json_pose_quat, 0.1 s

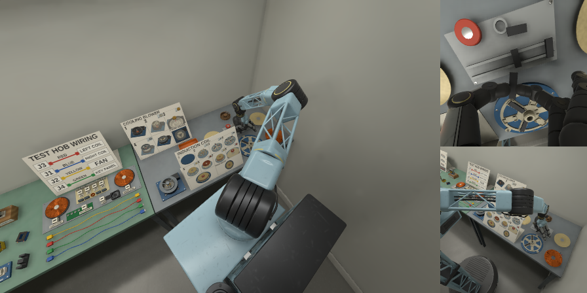R 567 -573 54, -5 -8 -100, -53 -85 9, 8, tips 0 -18 158, 30 114 165, 0 13 160, -30 114 165. Base. Camera -6 155 1132, 43 -38 -82, -67 -75 0
{"arm": {"position": [0.567, -0.573, 0.054], "rotation": [0.044, 0.961, -0.274, -0.016], "gripper": 0.008, "thumb": [0.000, -0.018, 0.158], "index": [0.030, 0.114, 0.165], "middle": [0.000, 0.013, 0.160], "ring": [-0.030, 0.114, 0.165]}, "base": [0.000, 0.000, 0.000]}

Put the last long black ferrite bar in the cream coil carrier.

{"arm": {"position": [0.537, -0.580, 0.054], "rotation": [0.042, 0.918, -0.393, -0.022], "gripper": 0.000, "thumb": [0.000, -0.015, 0.157], "index": [0.030, 0.113, 0.166], "middle": [0.000, 0.011, 0.159]}}
